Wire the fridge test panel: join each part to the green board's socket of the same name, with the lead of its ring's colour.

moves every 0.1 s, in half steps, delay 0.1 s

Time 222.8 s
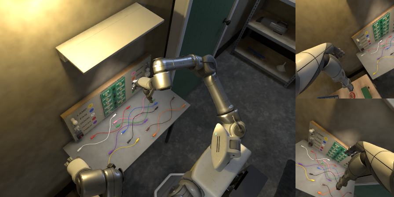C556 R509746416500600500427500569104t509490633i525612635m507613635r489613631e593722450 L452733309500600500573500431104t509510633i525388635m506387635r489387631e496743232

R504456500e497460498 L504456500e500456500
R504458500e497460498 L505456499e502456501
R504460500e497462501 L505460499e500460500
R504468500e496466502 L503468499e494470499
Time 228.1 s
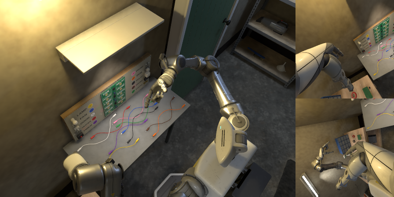C556 R522700386480454413447580470074t509490633i517612634m506547580r489544571e608747472 L452720309500600500573500431073t509510633i516388634m506453580r489456572e494730232

R490448669365518433500e559596519
R484488691366516432500e569590513
R481532703369516431500e577582508
R487578702377520429500
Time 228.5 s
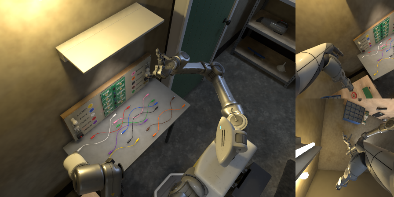C556 R517690426438423486472538412074t509490633i517612634m506547580r489544571e623764477 L452720309500600500573500431073t509510633i516388634m506453580r489456572e494730232

R500616691384524428500
R517644674392528431500e592546494
R537666648402530430500e597534490
R556682620415532428500e594522486
